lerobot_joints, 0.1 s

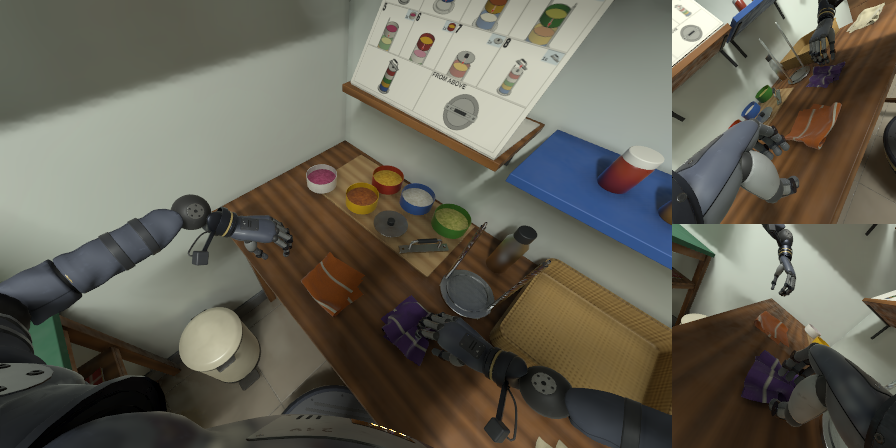R joints 3 72 -64 121 -63 -7 102, 311 -181 46, 22 28 -93, 57 74 36, 36, tips 15 21 124, 21 72 125, 4 72 125, -13 72 122, -28 75 109. L joints 25 59 -44 102 98 -51 -58, 458 218 113, 6 -17 -98, -29 94 -18, 40, tips 15 -20 125, 21 -75 125, 4 -75 125, -13 -75 122, -28 -77 109. Torso joints 793. Base. Head 8 52. Camera 124 10 697, 61 9 -79, 14 -99 0
{"right_j1.pos": 3.5, "right_j2.pos": 72.1, "right_j3.pos": -63.6, "right_j4.pos": 120.9, "right_j5.pos": -63.0, "right_j6.pos": -6.8, "right_j7.pos": 102.2, "right_grip.pos": 38, "right_thumb_x.pos": 14.9, "right_thumb_y.pos": 21.0, "right_thumb_z.pos": 124.3, "right_index_x.pos": 21.1, "right_index_y.pos": 72.0, "right_index_z.pos": 125.2, "right_middle_x.pos": 3.9, "right_middle_y.pos": 72.5, "right_middle_z.pos": 125.5, "right_ring_x.pos": -12.9, "right_ring_y.pos": 72.4, "right_ring_z.pos": 121.6, "right_little_x.pos": -27.8, "right_little_y.pos": 74.8, "right_little_z.pos": 109.4, "left_j1.pos": 25.4, "left_j2.pos": 58.9, "left_j3.pos": -43.6, "left_j4.pos": 101.6, "left_j5.pos": 98.2, "left_j6.pos": -50.6, "left_j7.pos": -57.6, "left_grip.pos": 42, "left_thumb_x.pos": 14.6, "left_thumb_y.pos": -19.6, "left_thumb_z.pos": 124.6, "left_index_x.pos": 21.4, "left_index_y.pos": -74.6, "left_index_z.pos": 125.2, "left_middle_x.pos": 4.2, "left_middle_y.pos": -74.8, "left_middle_z.pos": 124.9, "left_ring_x.pos": -12.8, "left_ring_y.pos": -75.0, "left_ring_z.pos": 121.8, "left_little_x.pos": -28.0, "left_little_y.pos": -77.0, "left_little_z.pos": 108.9, "t1.pos": 792.6, "forward.pos": 0.0, "left.pos": 0.0, "turn_left.pos": 0.0, "pan.pos": 8.0, "tilt.pos": 52.0}

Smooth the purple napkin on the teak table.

{"right_j1.pos": -5.0, "right_j2.pos": 70.6, "right_j3.pos": -54.7, "right_j4.pos": 118.9, "right_j5.pos": -90.3, "right_j6.pos": -4.3, "right_j7.pos": 127.1, "right_grip.pos": 38, "right_thumb_x.pos": 14.8, "right_thumb_y.pos": 21.3, "right_thumb_z.pos": 124.3, "right_index_x.pos": 21.1, "right_index_y.pos": 72.0, "right_index_z.pos": 125.2, "right_middle_x.pos": 4.0, "right_middle_y.pos": 72.4, "right_middle_z.pos": 125.5, "right_ring_x.pos": -12.8, "right_ring_y.pos": 72.5, "right_ring_z.pos": 121.6, "right_little_x.pos": -27.8, "right_little_y.pos": 75.0, "right_little_z.pos": 109.4, "left_j1.pos": 25.5, "left_j2.pos": 59.0, "left_j3.pos": -43.6, "left_j4.pos": 101.7, "left_j5.pos": 98.2, "left_j6.pos": -50.7, "left_j7.pos": -57.4, "left_grip.pos": 42, "left_thumb_x.pos": 14.7, "left_thumb_y.pos": -19.9, "left_thumb_z.pos": 124.6, "left_index_x.pos": 21.3, "left_index_y.pos": -74.6, "left_index_z.pos": 125.2, "left_middle_x.pos": 4.3, "left_middle_y.pos": -74.9, "left_middle_z.pos": 124.9, "left_ring_x.pos": -12.7, "left_ring_y.pos": -75.1, "left_ring_z.pos": 121.8, "left_little_x.pos": -27.9, "left_little_y.pos": -77.2, "left_little_z.pos": 108.9, "t1.pos": 791.4, "forward.pos": 0.0, "left.pos": 0.0, "turn_left.pos": 0.0, "pan.pos": 8.2, "tilt.pos": 52.0}
